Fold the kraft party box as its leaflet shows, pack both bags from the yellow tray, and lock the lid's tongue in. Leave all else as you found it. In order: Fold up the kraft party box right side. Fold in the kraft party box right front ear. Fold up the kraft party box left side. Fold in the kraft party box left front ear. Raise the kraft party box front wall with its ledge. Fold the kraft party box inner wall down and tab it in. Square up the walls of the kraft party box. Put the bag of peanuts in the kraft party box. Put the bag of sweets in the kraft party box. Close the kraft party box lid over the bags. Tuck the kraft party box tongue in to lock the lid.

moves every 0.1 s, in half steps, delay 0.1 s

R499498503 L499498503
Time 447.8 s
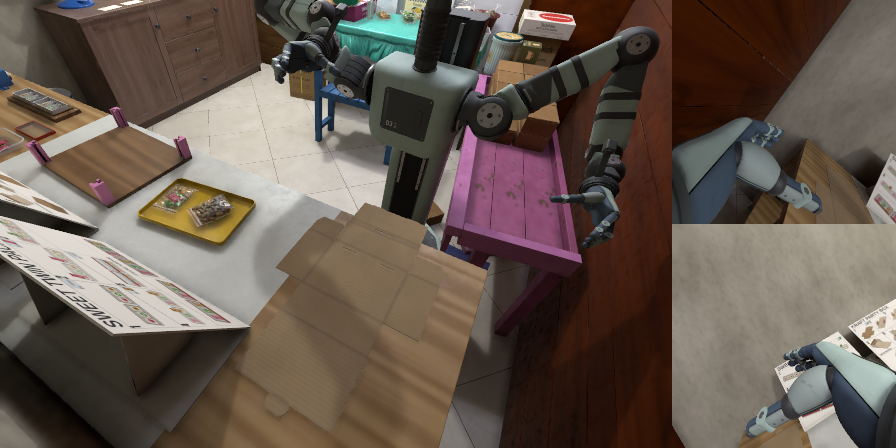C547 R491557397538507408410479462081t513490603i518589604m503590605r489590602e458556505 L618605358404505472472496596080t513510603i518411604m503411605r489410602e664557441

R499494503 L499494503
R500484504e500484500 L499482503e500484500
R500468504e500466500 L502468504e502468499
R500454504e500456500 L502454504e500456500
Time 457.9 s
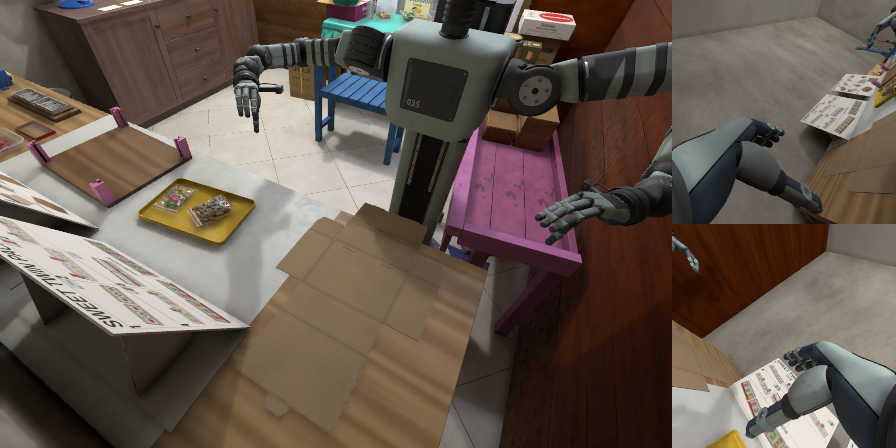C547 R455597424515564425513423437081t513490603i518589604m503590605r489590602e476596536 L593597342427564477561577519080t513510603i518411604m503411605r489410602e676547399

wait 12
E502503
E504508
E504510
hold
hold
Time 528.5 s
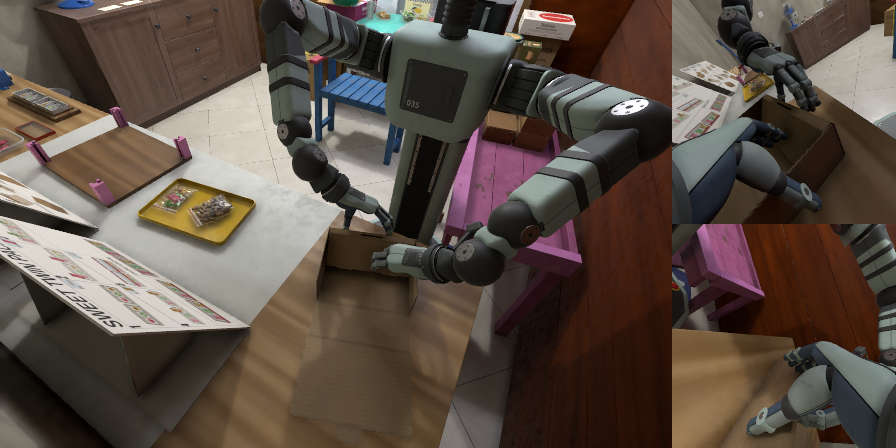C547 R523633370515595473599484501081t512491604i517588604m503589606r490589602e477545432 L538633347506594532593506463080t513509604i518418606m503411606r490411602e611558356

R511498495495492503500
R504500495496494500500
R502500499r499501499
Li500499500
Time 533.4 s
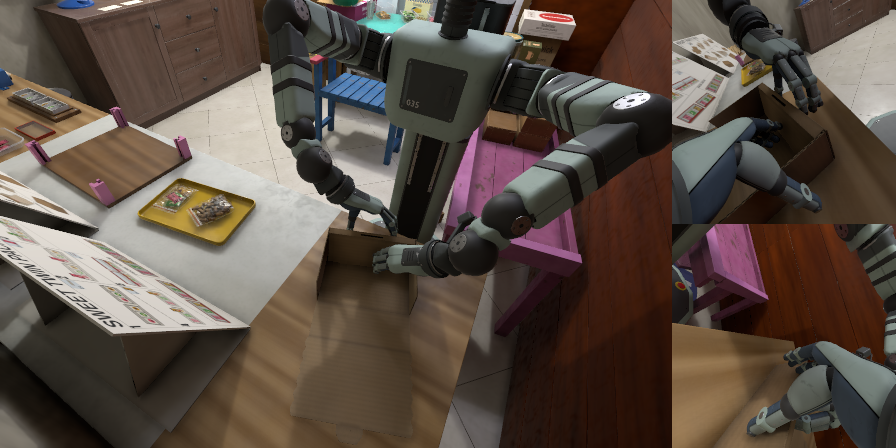C547 R524633370516595472599485506081t512491604i517588604m503589606r487588603e478546431 L539636350514593533597495475080t513510604i523402600m503411606r490411602e611557356

L506504520i500511505
Rt494502500r499501499 L506506521i500512505
Rr499501500 L506506521i501513505
L506508521i503514505
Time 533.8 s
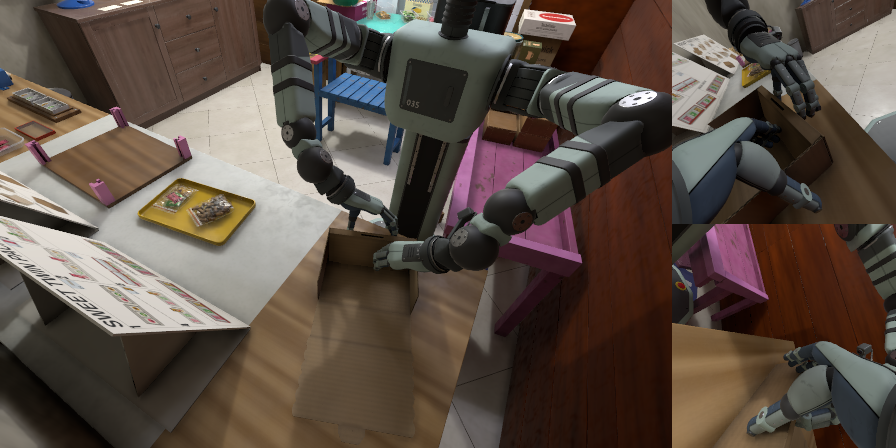C547 R524633370516595472599485506081t512492604i517588604m503589606r489589602e478545431 L540635352513594533597495475080t513510604i516406602m503411606r490411602e613556357

Rt494500499r498500500 L506508521i504514505
L506510521i505514505
Rt494499499 L506510521i505514505
Rt494498499r497498501
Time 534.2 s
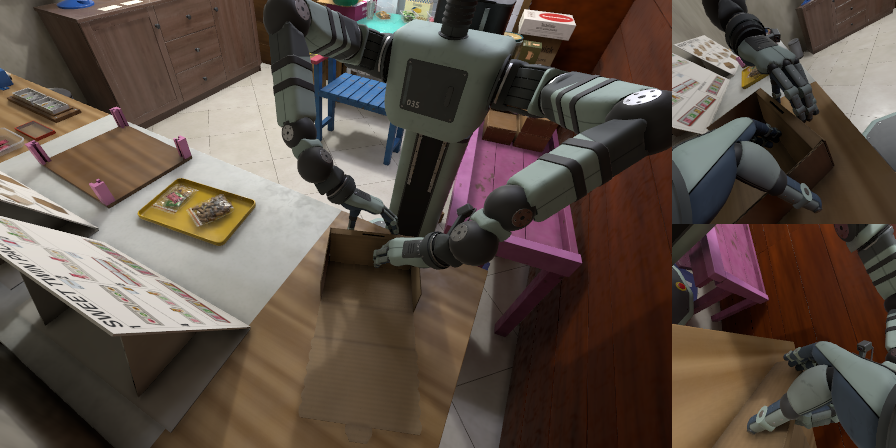C547 R524633370516595472599485506081t513492604i517588604m503589606r491591601e478545431 L540634353513594533597495476080t513510604i513409603m503411606r490411602e614555357

Rr496498501 Li507513504
Rt494498498 Li508514504
Rt493497498r495497501 Li509514504
hold
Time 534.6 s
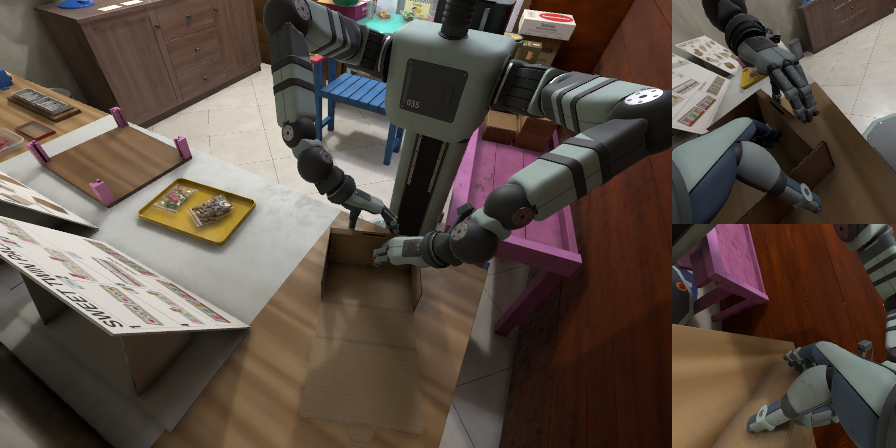C547 R525633370516595472599485507081t513492604i517588604m503589606r491590602e478545431 L539634354512594533597495476080t513510603i513410603m503411606r490411602e614555357

Rt491498498 L507510514i509515505
L507508514i510515505
Rt491497498r494496502 L506506512i510516505
L507502510
Rt492496497 L506502508i510514504
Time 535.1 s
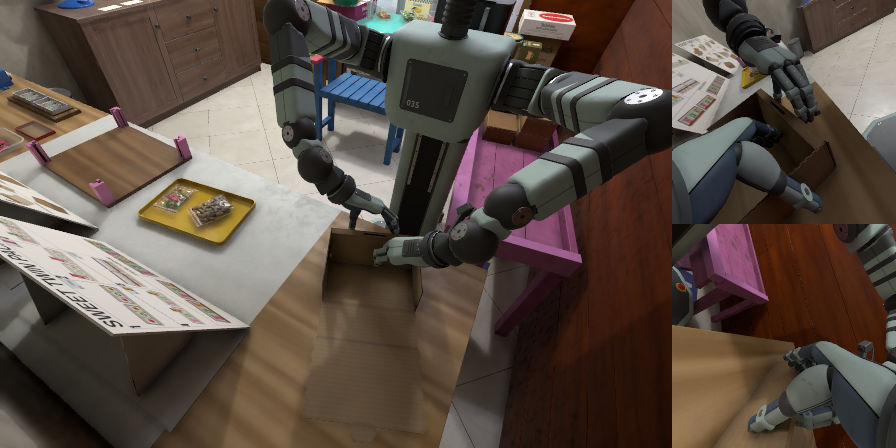C547 R525633370517595472599485507081t512493604i517588604m503589606r491591601e478546431 L539634353513594533597495476080t513510603i514412604m503411606r490411602e614555357

L505500509i510512503
Rt493496497r494494502 L505500511i510510502
Rt497495498r494493502 L505498513i509507501
Rt501497499 L503496510i506501500
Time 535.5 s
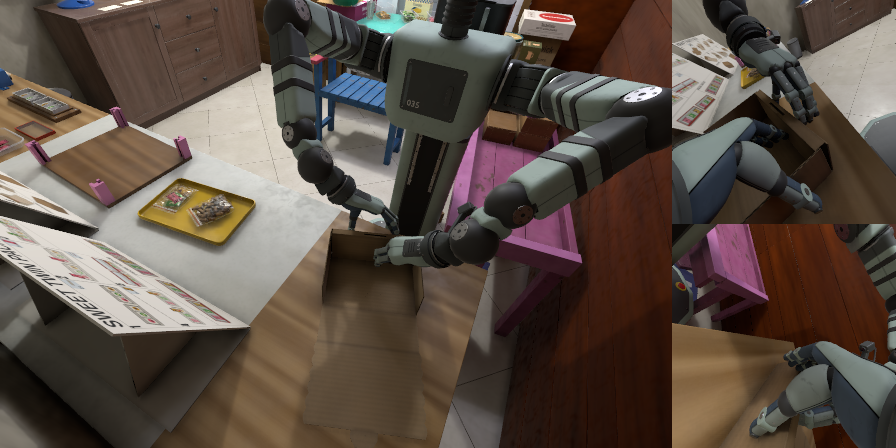C547 R525633370517594472599485507081t508491602i517588604m503589606r488591602e478546431 L540634353514593533597494475080t513510603i521423608m503411606r490411602e613554357

Rr496493501 L502494513i506497499
Rt500499499r497492501 L503494514i505493498
Rt498500500 L501494515i505491498
Rt500501500 Li505489497
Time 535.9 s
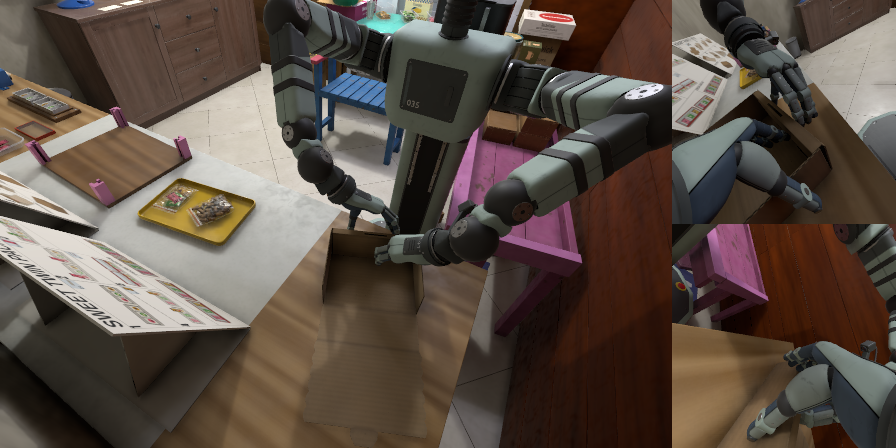C547 R525633370517594471599485508081t511488602i517588604m503589606r489591602e478545431 L540633354515593532597493475080t513510603i521424608m503411606r490411602e613553357

Rt498502500r497492502 Li506488497
Rt499503501 Li506488496
Rt498503501r496493502 Li506488496
Rt498503501 Li505488496
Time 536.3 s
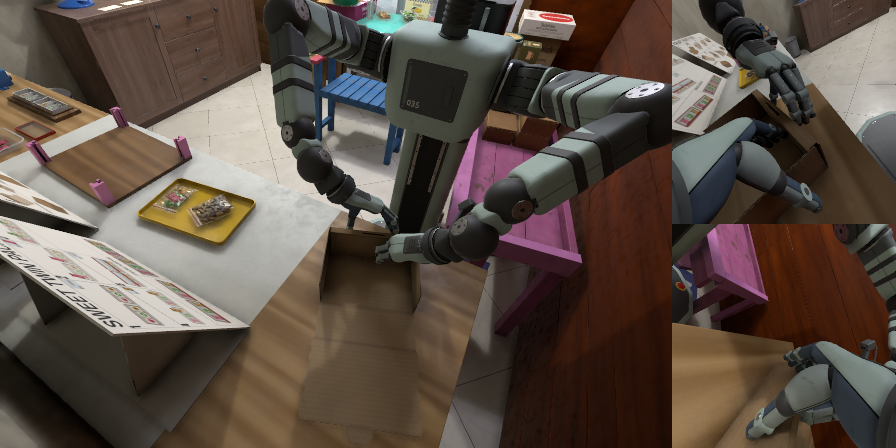C547 R525633370517594471599485507081t512488602i517588604m503589606r490588602e478545431 L541633354516593532597492475080t513510604i520418606m503411606r490411602e614553357

Rt498503501r496495502 Li505489496
Rt497503500r496497501 Li505490496
Rt497503500r496499501
Rt496503500
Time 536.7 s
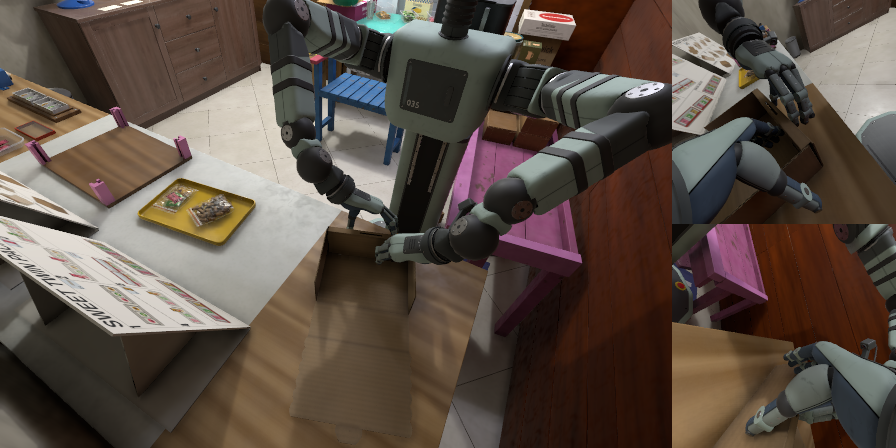C547 R524633370517594471599485507081t513491603i517588604m503589606r489585603e478545431 L541633354516593532597492475080t513510604i518410604m503411606r490411602e613553357

Rt498502500r496501500
Rr496501500 L499498507i506496498
Rt497501500r496502500 L498500505
Rr496503500 L497500504i506497499
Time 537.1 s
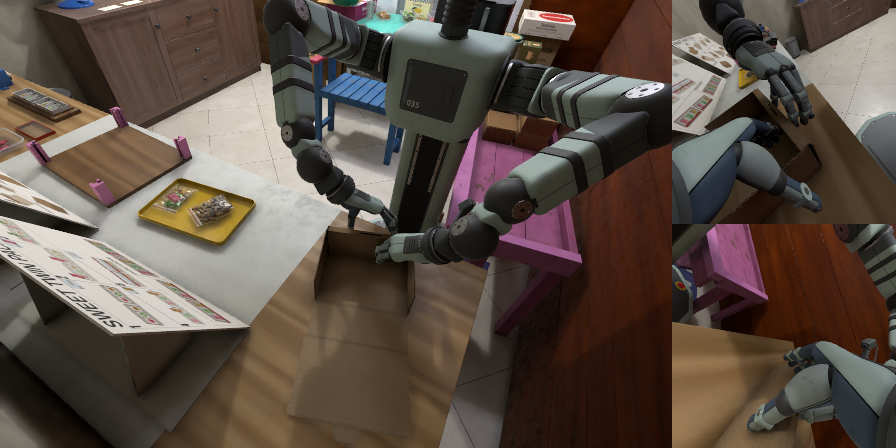C547 R524633370516594471599485507081t514493603i517588604m503589606r489586603e478546431 L541633354516593533596492475080t513510604i518409603m503411606r490411602e613553357

Rt500499499 L499500503i506497499
Rt497499499r497503499 L499500503
Rt497498499 L499502503i505498499
Rt496498499r498503499 L498500501i504498499
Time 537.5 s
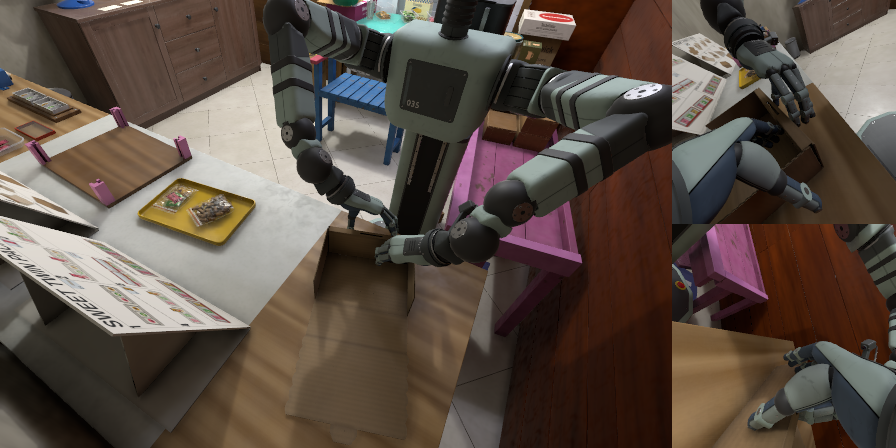C547 R524633369516594471599485506081t514494603i517588604m503589606r488587603e478546431 L540633353516593533596493474080t513509604i520409604m503411606r490411602e613554357

Rt498499499r498503499 L498500501i503499500
Rt497500499r498503499 L498500501i502499500
Rr499503499 L500500500i501500500
Rt501500500 L499498498i501500500
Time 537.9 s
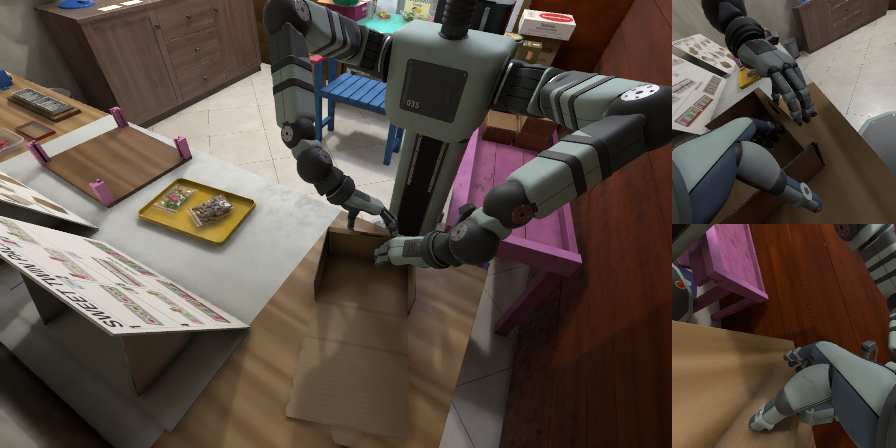C547 R524633369516594471599485506081t513494603i517588604m503589606r488589602e478546431 L540633353516593533596493474080t513509604i521409604m503411606r490411602e612554357

Rt499501500r500502499 L499498498i500501500
Rt500500501 L499498498
Rt500498501r501500500 Li498501501
Rt503496501r502499500 Li497501501
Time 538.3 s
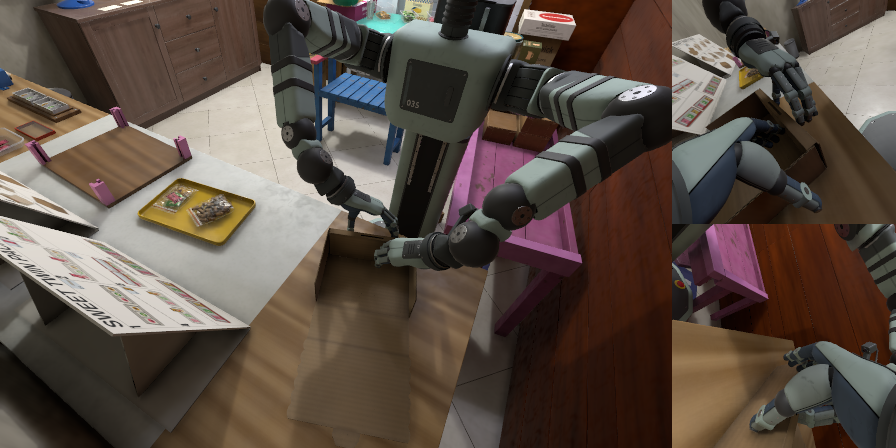C547 R524633369516594471599485506081t512494603i517588604m503589606r488591601e478546431 L540633352516593533596493473080t513509604i520410604m503411606r490411602e612554357

Rt502497500r502498501
Rt499498500
Rt499499500
hold
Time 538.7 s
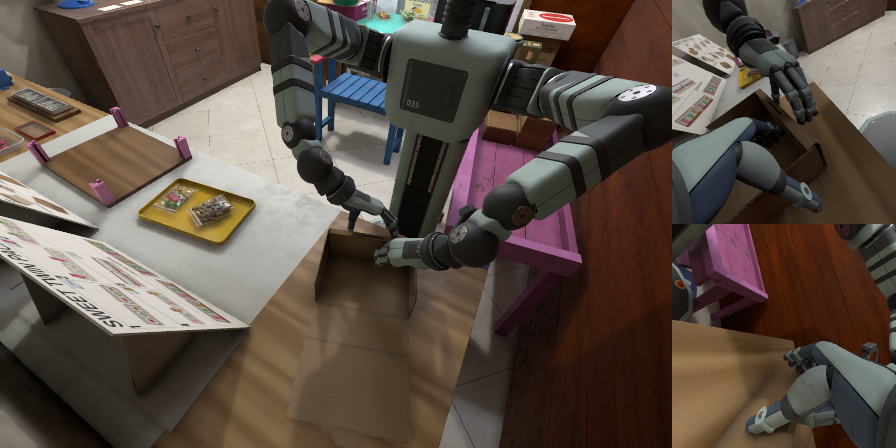C547 R524633369516594471599485506081t513491604i517588604m503589606r490589602e478546431 L540633352516593533596493473080t513509604i518412604m503411606r490411602e612554357

L499496503
hold
hold
hold
R477492516501504493500 L504494498497488511500
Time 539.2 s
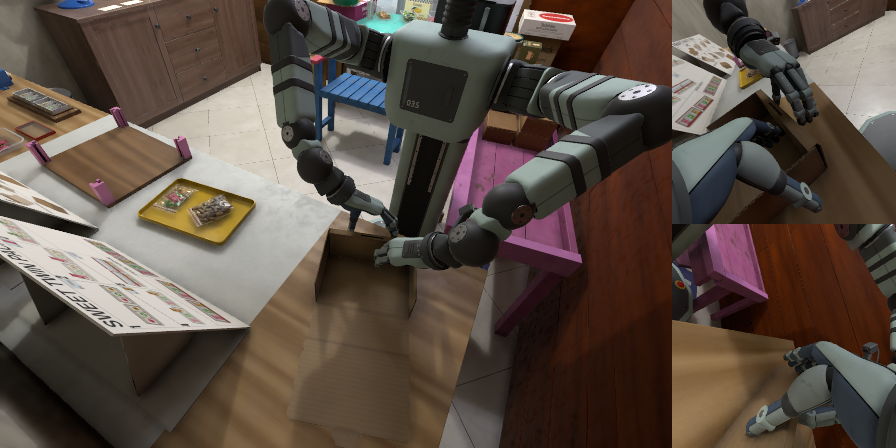C547 R524633369516594471599485506081t513490603i517588604m503589606r490589602e478546431 L540633352516593533596493473080t513509604i518412604m503411606r490411602e611554357

R454484528500506487500 L505490493494476519500e563520495
R447484525499502485500 L506486490494472523500
R443490516496496484500 L507488492495474525500
R441496508494492483500 L506486495492482529500
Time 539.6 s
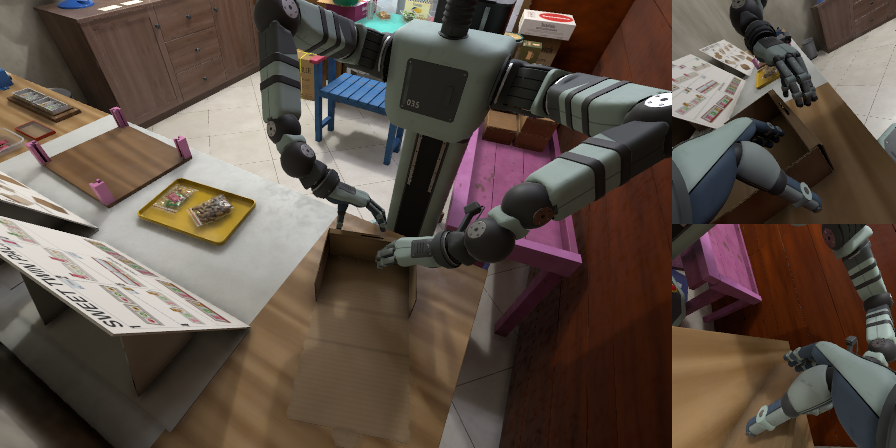C547 R517631373523593471597477504081t513490603i517588604m503589606r490589602e471547437 L540631350500595531599504487080t513509604i518412604m503411606r490411602e623557357

R445496503494490483500t500503501i500498501m500499500r500499500 L506484499489490531500
R462498499495486487500t500506501i500495501m500496500r500496500 L506480504487494531500
R480500497496482493500 L505480506486496534500
R492500493497480495500t499504500i500495500m500496499r500496500 L508480507484498535500
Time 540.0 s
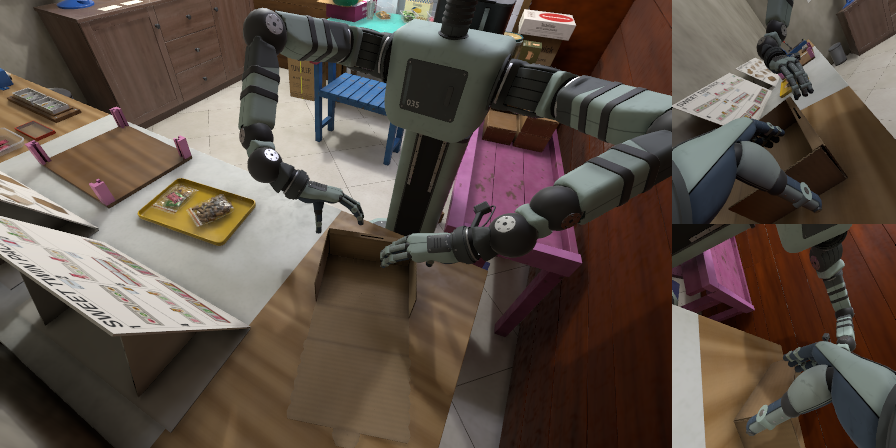C547 R506630373536588469593466512081t513493604i517586605m503588606r490588602e465556440 L541627349476594523597525496080t513509604i518412604m503411606r490411602e637561359

R495498491497480495500i500498500m500496500r500496500 L510482506485500532500t500499500i500504501m500501500r500501500
R495498494496480493500t500506501i500497500m500499500 L507492510484510526500t500496501i500507501m500504500r500504500
R493500495496480493500t500501500i501500500m500498500 L507502514482520518500t500495501
R490502494497480495500 L506506517480526513500t500495501m500504500r500504500
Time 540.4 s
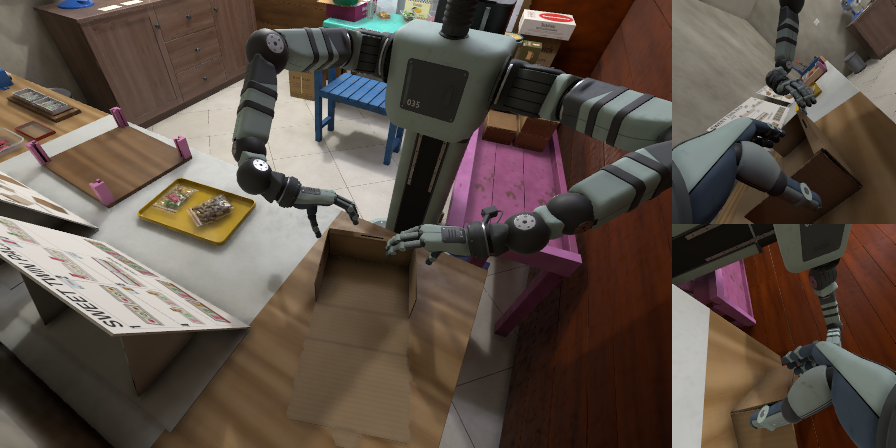C547 R504630371546585474588462529071t513499605i517581606m504583605r490582602e465567436 L542624350453588512587548487080t513507604i518417605m503413606r490413603e646567362

R492500493497480495500i500501500 L508506516479528511500m500504500r500504500
R495498494497480495500t500498500 L509506518480530510500t500497501i500501500m500500499
R495500494499480494500t500499500 L509506518480530510500t500491501i500505501m500501500
R495500494499480494500 L509506518480528510500t500500499i500499500m500502500
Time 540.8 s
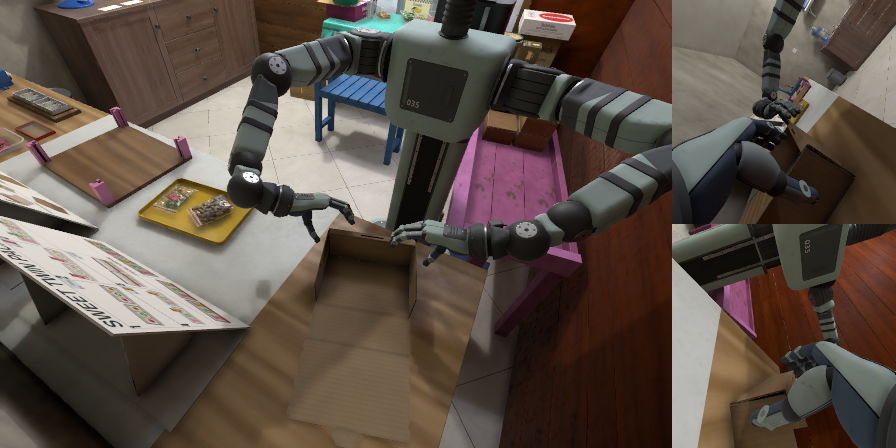C547 R503630369552583480581459541072t513498605i518582606m504582605r490582602e467575433 L543626353449585509578551464073t513503605i518419605m503417605r490418602e646567362

R495500494497480495500 L509506518479528511500t500498500i500502500m500502500
R498502496493486499500 L508506516479528511500t500505499i500497499
R501506502488494504500 L509506518480528510500
R505508504486500507500 L507506519480528508500
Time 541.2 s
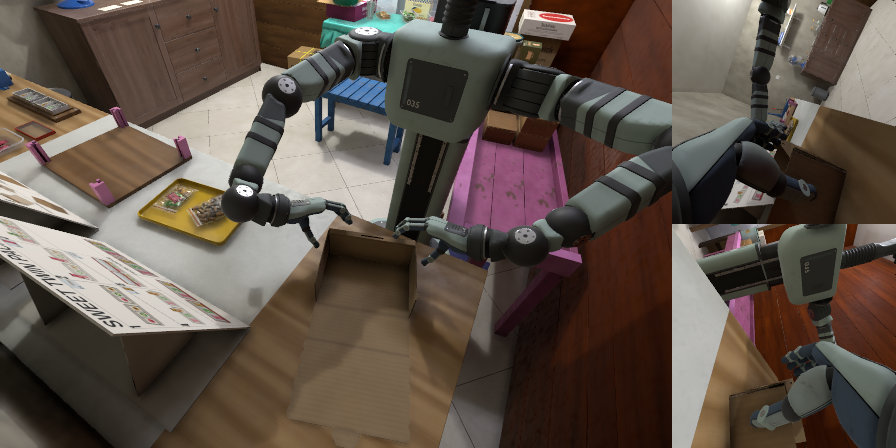C547 R502630368557581485573458553072t513497605i518582606m504582605r490582602e473583428 L545627356443582507564549441069t513501605i518421606m503418605r490418603e644567361

R505510506483504511500 L506508517477524507500
R505512506483506511500 L500514513471510501500
R507512505483506511500 L495520512468498494500e496486500
R507512505480506510500 L492522511466492490500
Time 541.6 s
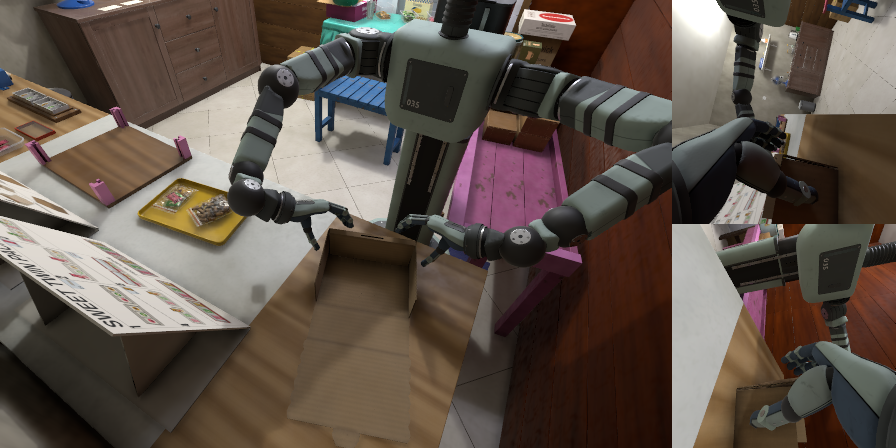C547 R502633368551582474577469556072t513497605i518582606m504582605r490582602e471577429 L546630359441581501551539424072t513503605i518418605m503418605r490418603e642564360

R507512505482506509500 L494522510467490492500
R505506504489504505500 L495512507479494495500
R502500504 L497502504493498499500
hold
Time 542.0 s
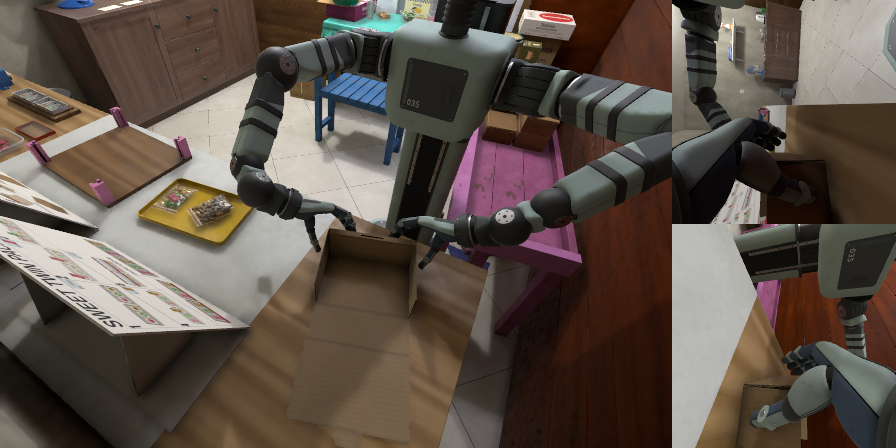C547 R504635368545581463581481556072t513497605i518582606m504582605r490582602e471569429 L545634360446582480557519420072t513503605i518418605m503418605r490418603e641561361

hold
R507498501503502501500 L492498502502496499500
R515498499503506501500 L482498505502492499500
R519498497501506502500 L479498504502492499500
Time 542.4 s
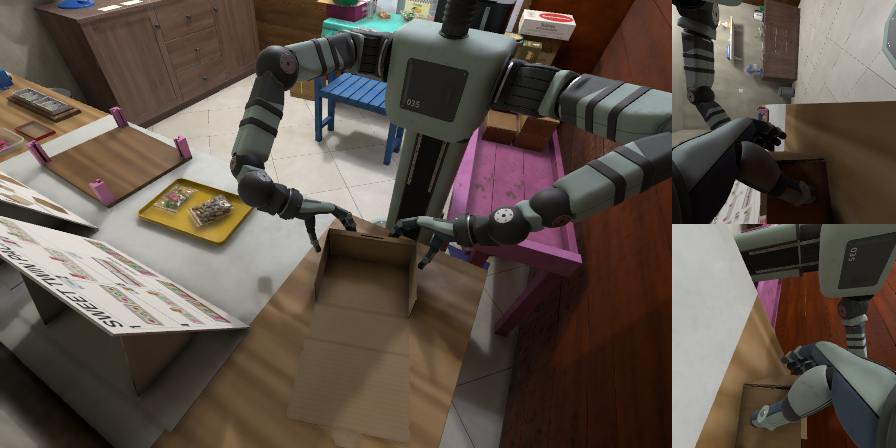C547 R504635367544582463582481555072t513497605i518582606m504582605r490582602e472567429 L543634360446582479559519422072t513503605i518418605m503418605r490418603e640561360

R519498497501506502500 L479498504502492499500
R521498496503508501500 L479498504501492497500
R521498501502508499500 L482498505501494497500t499499500
R521500514502512499500 L490498507500504500500
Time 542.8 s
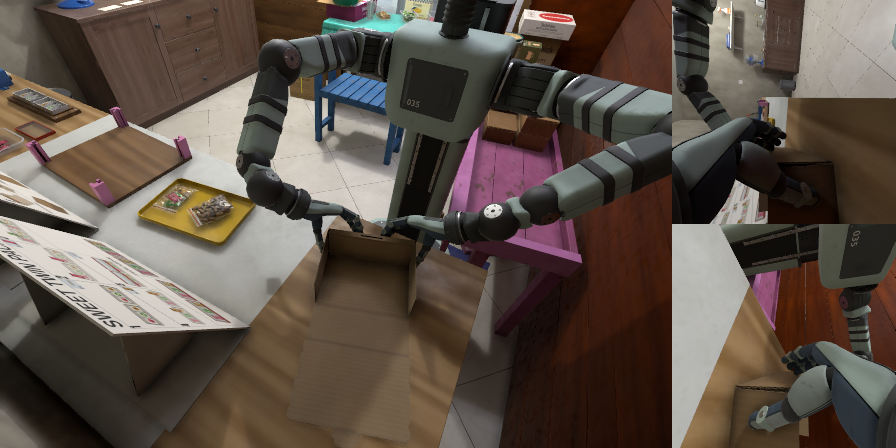C547 R508635366541583462585481550076t514493604i518582606m504582605r490582602e473564428 L539634360449583477564519426076t514507604i518418605m503418605r490418603e637561359

R521500528500518500500t498506501e498454514 L501498511501516502500t497493501
R521500536500520500500t498509502 L506498512501522502500t497490502
R522500538499520498500t497511502 L508498516501524502500t497489502
R524500537499520498500t497512502 L506498515500524500500t497488502
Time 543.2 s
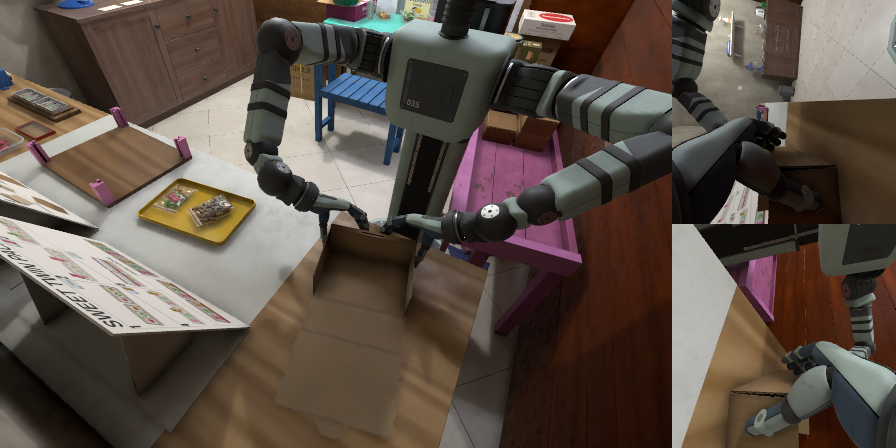C547 R511635371534583457591482537079t514490603i518582606m504582605r490582602e473552432 L540634362447583483556519419079t514509603i518418605m503418605r490418603e636560359

R522494534503520496500t497514502 L504494512503520501500t496487502
R513472512512518489500t497515502 L496472500513506500500t496486502
R502448486520518481500t496515502 L486446485526492498500t495485502
R497438472523518479500t496515502 L479438477531484495500t495484502
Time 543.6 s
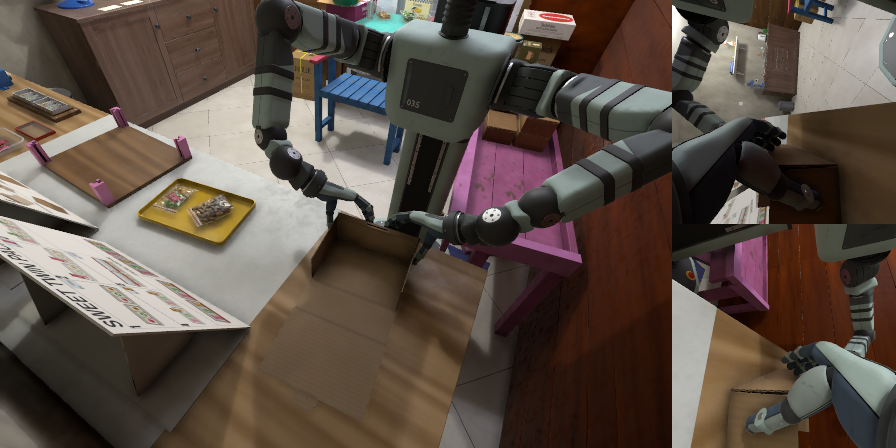C547 R513633376530584455595478522077t515492603i518582606m504582605r490582602e473547435 L541632363446584491549523416078t515509603i518418605m503418605r490418602e635559359

R494440467526518480500t495516502 L477440473530482493500t495483502r499500500
R495446464528518484500t496517502 L476444472529482492500t496482502
R495450460528518485500t497518502 L475448468530480489500t497481502r498501500
R495456460529518487500t498520502r498499500 L474456466528480485500t498480502r497502500
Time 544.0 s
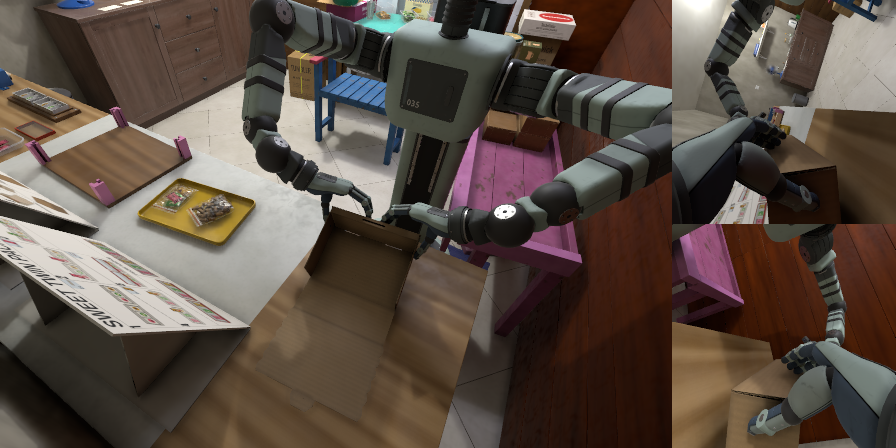C547 R511621369535588467593464502077t512492603i518582606m504582605r491583602e469548438 L537620357452588504562537430077t511508603i518418605m503418605r491416602e635558359

R494462458532518488500t499521502 L474462466528482484500t499479502
R493468456533516490500t500522502 L473468464529484483500t501478502r497503500
R492474454533516490500t502522502 L472472463530484480500t502478502r497504501
R492482454533514490500t502523502r498497501 L472482463530486480500t503477502r497505501
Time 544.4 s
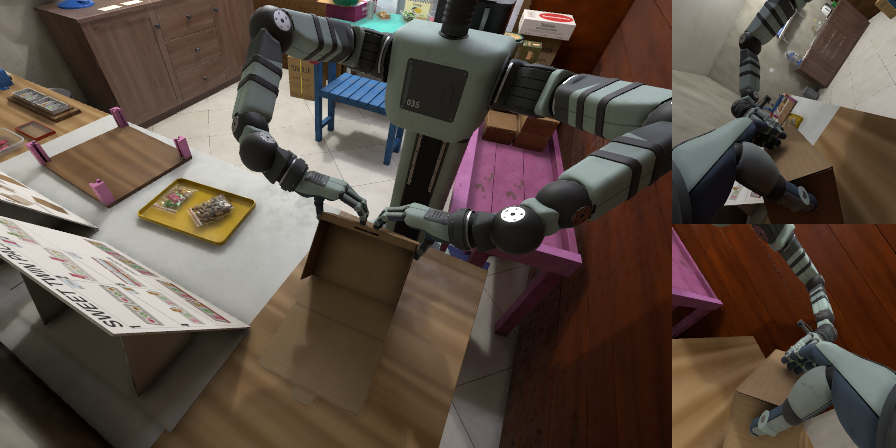C547 R507612359538591486589459478077t509493603i518582606m504582605r490584602e469556434 L533611347462591519576542451076t509507603i518418605m503418605r490415601e627558357

R493490461531512491500t503523502 L473490469527488482500t503477502
R502496490507502492500t503524502r498496501 L487494493511496499500t504476502r497506502
R512498519483492493500t504525502 L506498520493506517500t504475501m500501500r498506502
R518500536470488495500r500496500 L516500535483512524500r498506502
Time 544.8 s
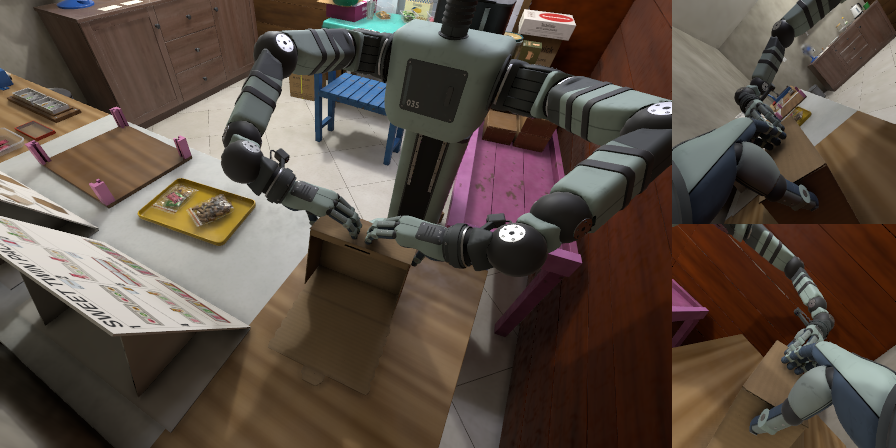C547 R505611354543590496585459467076t511494604i518582606m504582605r489583602e470562431 L530609341468590529582542461076t511507604i518418605m503418605r489416601e623559356

R519504537469486496500t502525501 L516504539481514523500t501475501r499505501e533514503
R521514536470484502500t500525501r501501500 L512512541477516521500r500504500
R524522537470484507500r501502500 L512522541475516517500t499477501
R526530538471482508500t497523501 L513530543473516514500t497477501
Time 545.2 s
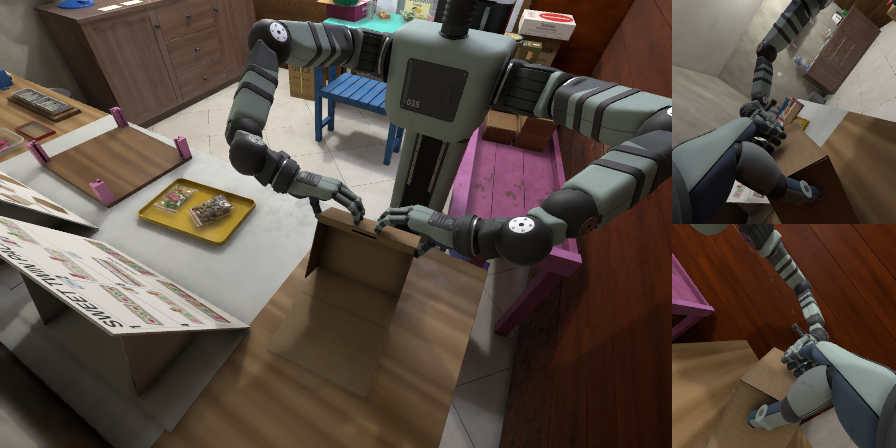C547 R507612361543588482587454484073t516496604i518582606m504582605r489580602e467557436 L534610348456588520571547447073t516504604i518418605m503418605r487419603e631560358

R525538536471482508500t495522501 L511538544473516514500r501503500
R524546533473482509500t494521501 L509544540472518512500t495478501
R524546535472482512500t494522501 L509546540471518510500t495477501
R525548536473480514500t494522501e512490492 L509548540471518510500t495477501r500502501
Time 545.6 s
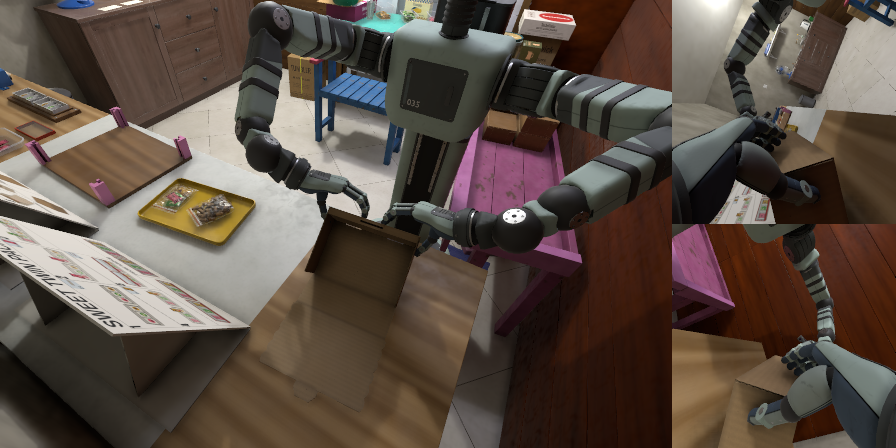C547 R510619369538587469592461503072t516497605i518582606m504582605r489582602e468551438 L538618355450586507560540431073t515504604i518418605m503418605r489419602e636559359

R524550535474480515500t494521500 L511550539471518508500t495477501
R522556529475482517500 L509554536470518507500t494477501
R515556526477482516500t493521500 L508554529471518504500r501502500
R495534525482478509500 L522534513480520506500t493478501r501501500
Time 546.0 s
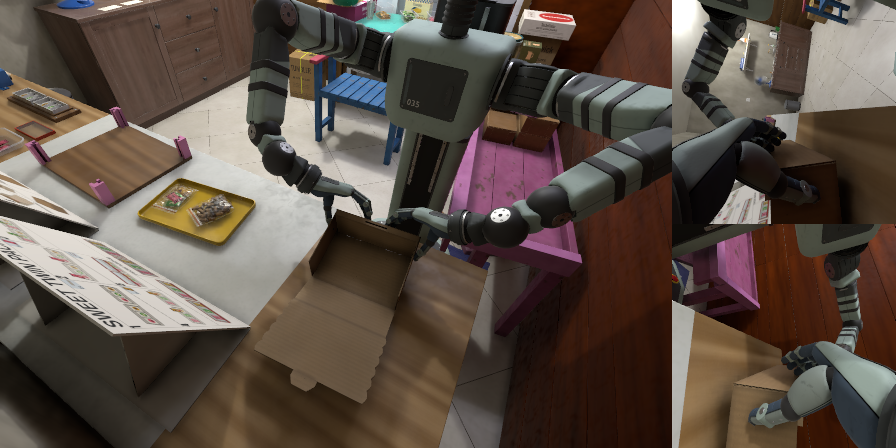C547 R512631376531585457595475520071t515498605i518582606m504582605r489582602e472547436 L541630362446584494550526417072t515504605i518418605m503418605r489419603e636559359

R477512525487476502500t493518500 L534510501492522506500
R480502517493484499500t494514500 L526500498498516505500r500499500e510506502
Rt497505500 L509498500499508503500t497493499r500498500e502508499
Rt498499500 L501498502t498500499
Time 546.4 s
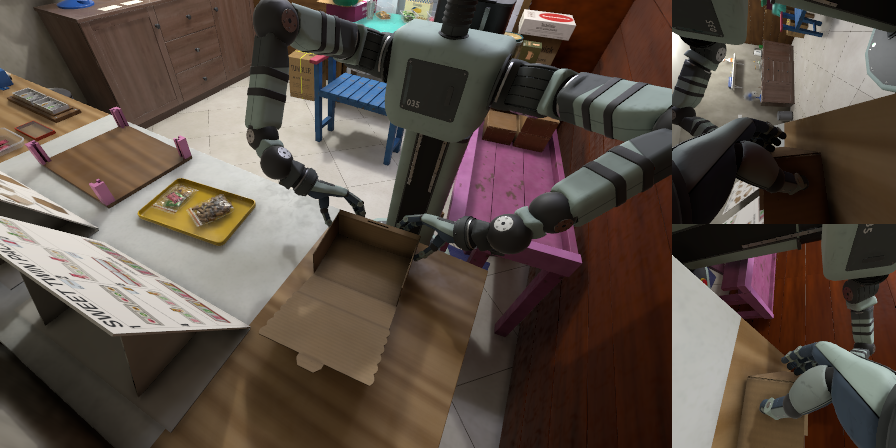C547 R509635380533582453592482534056t509513605i518582606m504582605r489582602e472548435 L547634362443582493538519410056t510487606i518418605m503418605r490420603e638559360

Rt500495500 Lt499505499
Rt500493500 Lt500508500
Rt502491499 Lt501509500
Rt503490499 Lt503511499
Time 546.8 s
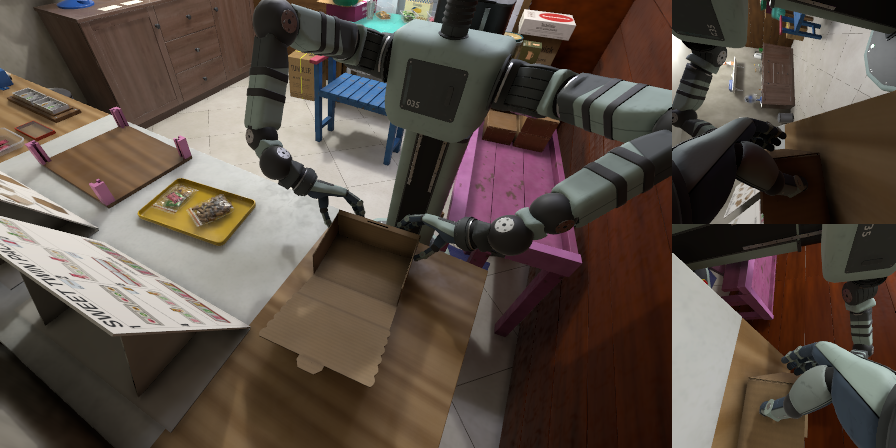C547 R509635380534582453592482535060t508509606i518582606m504582605r489582602e472549435 L547634362442581494537519409059t509490605i518418605m503418605r490418603e638559360

R500498504t504491499 L501498502t503510499
R491468505511494499500 L508468498505504493500t503507499
R477426507521486498500t502496500 L518428491515512486500i500501500
R463416512524490499500t500496500i500502500m500502500r500502500 L520416486521510485500t501505500i500497500m500497500r500497500
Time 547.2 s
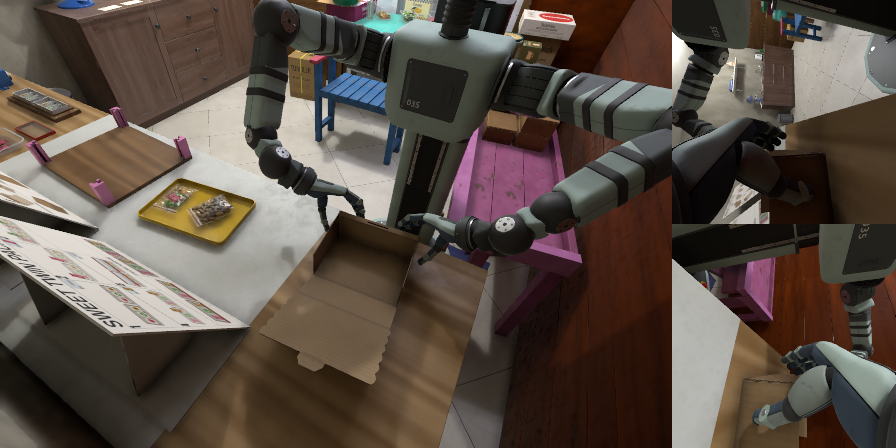C547 R508633380535583457591480536070t512499605i518582606m504582605r489582602e471548436 L548632362444583496536520409070t512501605i518418605m503418605r490418603e638558360

R454436515521502501500t500497500 L515432486521502489500t500505500m500496500r500496500
R443462516513516503500 L509454482520490499500
R436486515505528506500 L505478479519478506500t500501500i500498500
R434500516502534508500 L503492480518472509500
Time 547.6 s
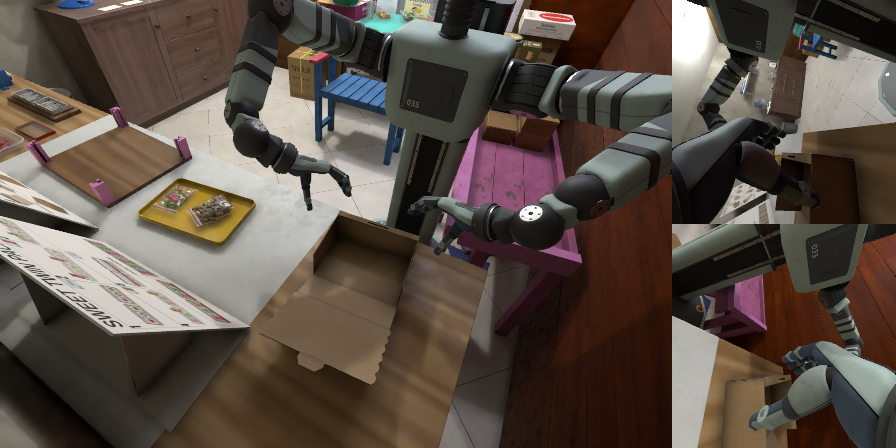C547 R498619383534589469592476532076t512495605i518584605m504583605r489583602e468544443 L551617359449586510537531412079t512507604i518415605m503415605r490415603e640554362

R432500517502536508500 L502494479519470511500
R432500517502536508500 L501494479519470511500
R431500515501536506500 L501494479518470509500
R429502516501536506500 L502494479518470509500
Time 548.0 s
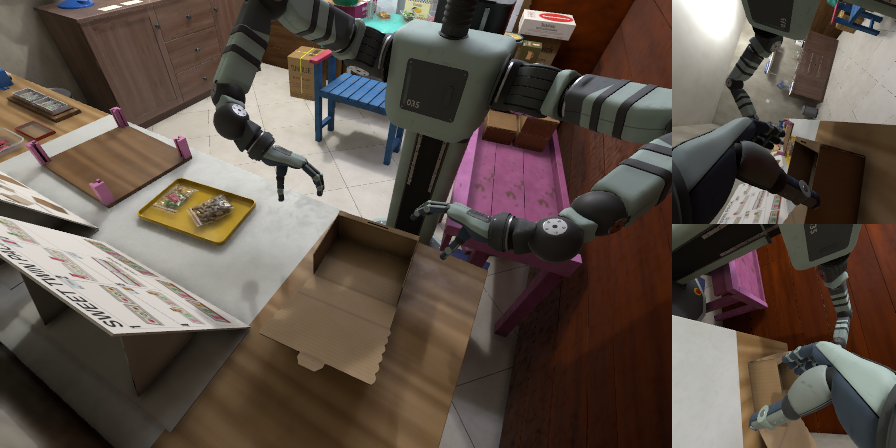C547 R480619386518591463598482502076t512495605i518584606m504584605r489584602e465539454 L551615353440580509553548430080t512507604i518414605m503415605r490414603e649563364

R429502516502536508500 L502492479519472511500
R432500517502536508500 L502492481519472511500
R434500516500536509500 L502492481517470511500
R433500514500536509500 L502494481517470511500
